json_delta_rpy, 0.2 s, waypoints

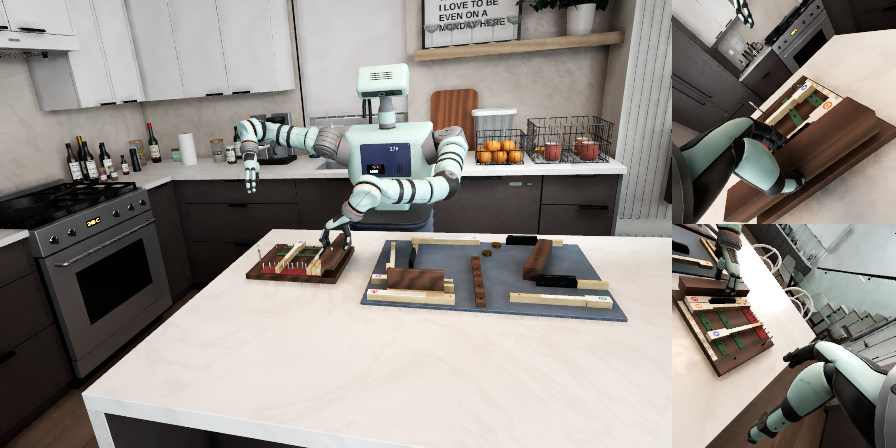R 407 -392 1121, 0 0 -100, 97 25 0, 81, tips 13 -10 103, 20 89 104, 5 90 105. L 554 -73 977, -5 -4 -100, -11 99 -3, 31, tips 14 -17 104, 20 -60 105, 6 -62 105. Base. Camera 1667 286 1450, -90 -29 -33, -28 96 -8

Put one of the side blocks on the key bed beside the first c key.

{"right": {"position": {"x": 0.9, "y": -0.2, "z": -0.2}, "thumb": {"thumb_x": -0.3, "thumb_y": -0.1, "thumb_z": -0.6}, "index": {"index_x": 0.1, "index_y": 0.1, "index_z": 0.0}, "middle": {"middle_x": 0.4, "middle_y": 0.2, "middle_z": -0.2}}, "left": {"position": {"x": 0.4, "y": 0.8, "z": -5.1}, "rotation": {"roll": 0.2, "pitch": 0.2, "yaw": 0.2}, "grip": 0.20, "thumb": {"thumb_x": 2.8, "thumb_y": -14.3, "thumb_z": -3.1}, "index": {"index_x": -1.3, "index_y": 8.0, "index_z": -1.6}, "middle": {"middle_x": -0.5, "middle_y": 8.0, "middle_z": -2.1}}, "base": {"forward": 0.0, "left": 0.1, "turn_left": 0.0}}
